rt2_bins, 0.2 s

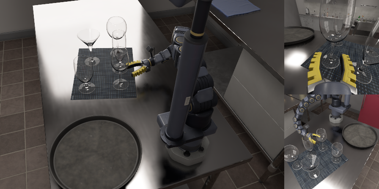R 428 92 79, -11 98 -14, 99 11 -1, 45. Camera -426 373 846, 64 -26 -72, -33 -94 4

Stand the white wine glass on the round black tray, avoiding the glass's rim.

0 126 151 123 128 128 128 129
